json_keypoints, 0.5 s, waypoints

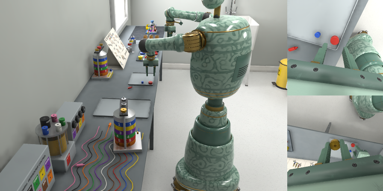R 524 -134 292, 0 1 -100, -90 44 1, 25. L 514 88 80, -2 2 -100, -71 -70 0, 42. Base. Camera -874 1559 920, 63 -63 -45, -71 -70 -1
{"right": {"points": [524.5, -135.5, 412.2, 544.4, -144.4, 292.0, 504.0, -124.4, 292.3]}, "left": {"points": [515.6, 85.0, 200.1, 491.5, 66.0, 80.1, 535.8, 109.4, 80.3]}, "base": [0.0, 0.0, 0.000]}

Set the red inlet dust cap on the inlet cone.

{"right": {"points": [524.2, -135.6, 412.5, 533.1, -139.1, 292.4, 514.8, -130.0, 292.6]}, "left": {"points": [515.5, 85.4, 145.1, 492.1, 66.0, 25.0, 536.0, 109.7, 25.3]}, "base": [0.0, 0.1, 0.000]}
